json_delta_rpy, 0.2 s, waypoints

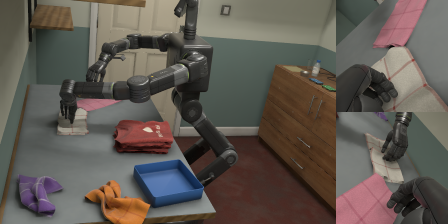R 457 -121 88, 10 14 -98, 57 80 17, 38, tips 15 20 124, 21 73 125, 4 73 126, -12 73 122, -27 75 109. L 585 161 15, 0 -2 -100, 2 100 -2, 27, tips 15 -28 124, 21 -70 125, 4 -71 125, -12 -69 122, -28 -71 109. Base. Camera 586 1742 784, -26 -88 -40, -96 23 13

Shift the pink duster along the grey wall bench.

{"right": {"position": {"x": 0.3, "y": 0.3, "z": -0.1}, "thumb": {"thumb_x": -0.1, "thumb_y": -0.8, "thumb_z": -0.1}, "index": {"index_x": 0.0, "index_y": -0.1, "index_z": 0.0}, "middle": {"middle_x": 0.0, "middle_y": 0.1, "middle_z": 0.0}, "ring": {"ring_x": -0.3, "ring_y": -0.8, "ring_z": 0.0}, "little": {"little_x": -0.3, "little_y": -0.2, "little_z": 0.4}}, "left": {"position": {"x": -0.3, "y": 3.1, "z": -5.1}, "rotation": {"roll": 0.2, "pitch": 0.2, "yaw": 0.1}, "grip": 0.54, "thumb": {"thumb_x": 0.0, "thumb_y": 19.0, "thumb_z": 1.0}, "index": {"index_x": 0.0, "index_y": -9.0, "index_z": 0.0}, "middle": {"middle_x": 0.0, "middle_y": -7.0, "middle_z": 0.0}, "ring": {"ring_x": 0.0, "ring_y": -5.0, "ring_z": 0.0}, "little": {"little_x": 0.0, "little_y": -5.0, "little_z": 0.0}}, "base": {"forward": 0.0, "left": 0.2, "turn_left": 0.0}}
